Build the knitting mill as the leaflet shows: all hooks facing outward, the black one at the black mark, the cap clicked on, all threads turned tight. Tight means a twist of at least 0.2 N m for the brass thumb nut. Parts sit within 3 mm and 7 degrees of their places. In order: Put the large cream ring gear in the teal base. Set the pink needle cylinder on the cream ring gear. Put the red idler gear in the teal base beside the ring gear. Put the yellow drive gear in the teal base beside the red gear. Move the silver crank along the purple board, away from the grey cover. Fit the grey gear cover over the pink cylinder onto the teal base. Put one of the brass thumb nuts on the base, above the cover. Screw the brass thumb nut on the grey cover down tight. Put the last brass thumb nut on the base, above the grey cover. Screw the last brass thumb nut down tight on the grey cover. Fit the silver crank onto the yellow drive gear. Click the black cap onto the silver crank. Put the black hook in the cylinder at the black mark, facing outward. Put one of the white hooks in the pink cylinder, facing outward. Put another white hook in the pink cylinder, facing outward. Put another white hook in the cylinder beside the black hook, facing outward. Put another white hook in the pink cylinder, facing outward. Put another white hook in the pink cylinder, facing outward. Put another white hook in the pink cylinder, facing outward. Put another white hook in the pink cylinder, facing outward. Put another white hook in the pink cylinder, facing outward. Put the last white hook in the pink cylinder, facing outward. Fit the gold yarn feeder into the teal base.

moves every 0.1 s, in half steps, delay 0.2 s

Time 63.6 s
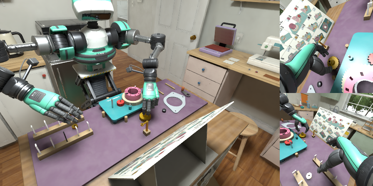C535 R441597352535589529588479456096t515488623i521604625m504606626r487606622l473601604e348563403 L519620387500600500498500600045t515484624i524423625m506423625r490460566l479461560e540570490

hold
L503508495t500498500i500501500m500501500
L503516495t501491499i499504500m500504499r500500499l500500499
L503524495498500499500t500498500i500501500m500501500r499500500l501500500e510490517
L505530496t501491499i499505499m500505499r500500499l500500499e510492517
L505530496t500502501i501500500m500500501r500500501l500500501e510494517
L503530495
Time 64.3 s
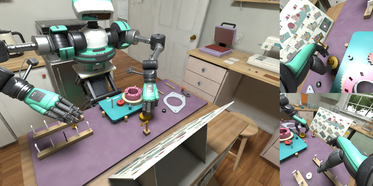C535 R441597352535589529588479456096t515488623i521604625m504606626r487606622l473601604e348563403 L519623387500600500498500600038t515478624i523426625m506425625r490460565l479461559e540570490

L503524495i500498501
L503516495
hold
hold
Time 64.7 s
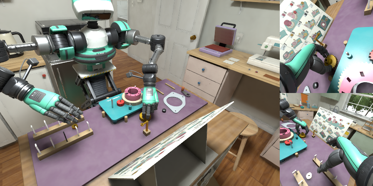C535 R441597352535589529588479456096t515488623i521604625m504606626r487606622l473601604e348563403 L519628387500600500498500600039t515480625i524426625m506426626r490460566l478461560e540572490

hold
Lt500493500i500507500m500506500
Lt500487500i500512500m500512500
Li500513500m500513500
Lt500495499i500503499m500503499r500500499l501500499
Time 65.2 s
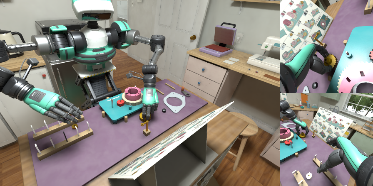C535 R441597352535589529588479456096t515488623i521604625m504606626r487606622l473601604e348563403 L519628387500600499498501600037t515479625i523427626m506426626r490460566l478461560e540572490

Lt501489497i499505498m500504498r500500498l501500498
Lt502481493i499508497m500507496r500500497l501500497
Lt502479493i499511497m500510496r500500497
Li499512496r500500497l501500497
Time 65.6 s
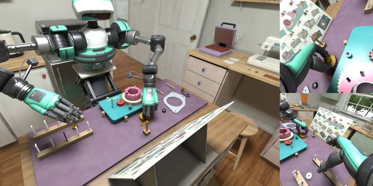C535 R441597352535589529588479456096t515488623i521604625m504606626r487606622l473601604e348563403 L519628387500600499498501600020t515470625i523435625m506435625r490460566l479461559e540572490

Li498513496r500500497
Lm499509496r500500497l500500498
Lr500500497l500500498
hold
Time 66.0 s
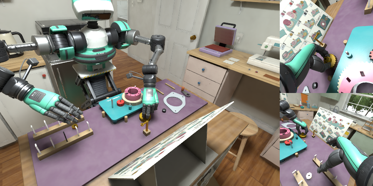C535 R441597352535589529588479456096t515488623i521604625m504606626r487606622l473601604e348563403 L519628387500600499498501600017t516468624i524435625m507436625r490460562l479461556e540572490

Li498512497r500499497l500499498
hold
L501494496
L501482496m500508497r499499498l500499498
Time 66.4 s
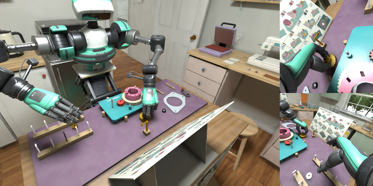C535 R441597352535589529588479456096t515488623i521604625m504606626r487606622l473601604e348563403 L519628387500600499498501600017t516468624i524436625m506437624r490460559l479460554e540572490

L495464497
L487452498500502500500
L473438501502506501500r500498499l500499499
L462428503502508501500e508452517
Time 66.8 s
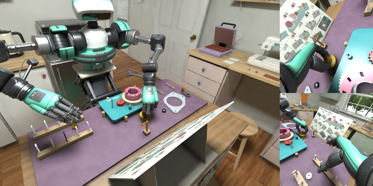C535 R441597352535589529588479456096t515488623i521604625m504606626r487606622l473601604e348563403 L519625387500600499498501600017t516468624i523436626m506437625r490459557l478459551e540571490

L449426507500510500500e504448512
L438430509500510500500e502452511
L423448513502514501500e498460506
L411470514502516501500e494466498
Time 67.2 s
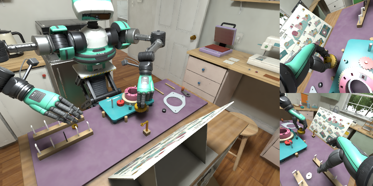C535 R441597352535589529588479456096t515488623i521604625m504606626r487606622l473601604e348563403 L511611389500600499503501600017t516468624i523436626m506437625r490457556l478458551e540565490

L405482515500518500500
L404488517500518500500
L413490513500516500500
L427496511502512501500
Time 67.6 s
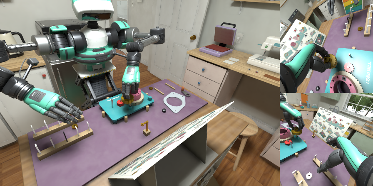C535 R441597352535589529588479456096t515488623i521604625m504606626r487606622l473601604e348563403 L494602392500600499513501599017t515468624i523436626m506437625r490457556l478458551e538560488

L449506507502510501500
L466516503
L486520500500504500500
L494518498
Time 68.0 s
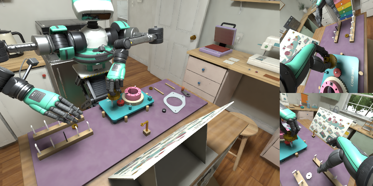C535 R441597352535589529588479456096t515488623i521604625m504606626r487606622l473601604e348563403 L478601395501600499522501597017t516468624i523436626m506437625r490457556l478458551e535559484

L502512497
L502508497
hold
hold
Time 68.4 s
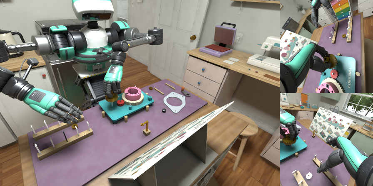C535 R441597352535589529588479456096t515488623i521604625m504606626r487606622l473601604e348563403 L476604395501600499524501597017t515468624i523436626m506437625r490457556l478458551e535560484

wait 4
L502502497501502503500
L502504497500504507500
L504504498499506509500
L504504498500506507500
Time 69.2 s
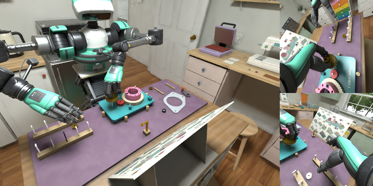C535 R441597352535589529588479456096t515488623i521604625m504606626r487606622l473601604e348563403 L476604395500600499524501597017t516468624i523436626m506437625r490457556l478458551e535561484

L503506499
L501506498501502503500
L501506496
L501506496
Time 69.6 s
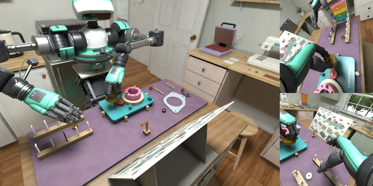C535 R441597352535589529588479456096t515488623i521604625m504606626r487606622l473601604e348563403 L476605395496600499528502596017t515468624i523436626m506437625r490457556l478458551e536563485

L502508497
L502508497
L502506497
hold
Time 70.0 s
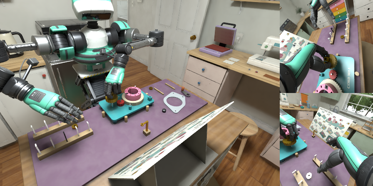C535 R441597352535589529588479456096t515488623i521604625m504606626r487606622l473601604e348563403 L476606396495600499528503596017t515468624i523436626m506437625r490457556l478458551e537563485

Lt501481494i499513496m499507498
hold
hold
L502508497
